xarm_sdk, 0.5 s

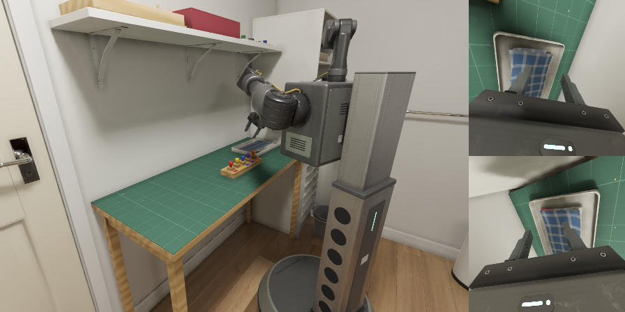R 702 -276 915, 46 16 -87, -82 -29 -49, 60. L 622 -47 916, 47 16 -87, 82 29 49, 60. Base. Camera -476 781 1263, 79 -51 -34, -54 -84 0
right.set_servo_cartesian([702.3, -276.1, 914.8, -150.6, 0.0, -70.4])
right.set_gripper_position(465)
left.set_servo_cartesian([622.0, -46.5, 915.8, 150.4, 0.2, 109.4])
left.set_gripper_position(460)
base.move(0.0, 0.0, 0.0)

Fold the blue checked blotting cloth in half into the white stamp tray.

right.set_servo_cartesian([712.5, -275.6, 925.2, -150.5, -0.1, -70.4])
left.set_servo_cartesian([629.9, -40.2, 926.3, 150.3, 0.0, 109.4])
